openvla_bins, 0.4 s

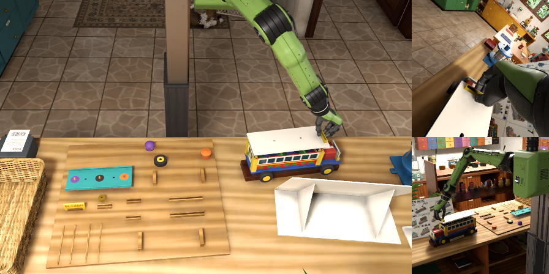R 427 -16 1418, -10 71 69, 98 -6 20, 9, tips 14 36 124, 24 59 125, 5 61 126, -10 43 56. Base. Camera 1172, 4 -70 -72

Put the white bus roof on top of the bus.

127 135 136 128 129 127 0 128 128 128 128 128 128 128 128 128 128 128 128 128 128 128
